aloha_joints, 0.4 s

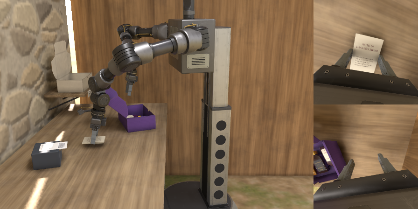R joints 92 42 -120 137 -67 -32 -6, 387 -270 132, 21 2 -98, 11 -99 0, 70. L joints 83 26 -121 82 -48 -11 -39, 592 240 33, 21 -2 -98, -9 -100 0, 74. Torso joints 820. Base. Camera 484 1692 617, -14 -95 -28, -99 15 -2
[1.452, 0.448, -2.115, 1.429, -0.836, -0.191, -0.676, 0.68, 1.608, 0.725, -2.099, 2.387, -1.170, -0.551, -0.100, 0.63, 0.820, 0.000, 0.000, 0.000]

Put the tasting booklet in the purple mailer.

[1.538, 0.465, -2.086, 1.842, -1.054, -0.314, -0.271, 0.66, 1.606, 0.725, -2.099, 2.384, -1.169, -0.552, -0.102, 0.63, 0.821, 0.000, 0.000, 0.000]
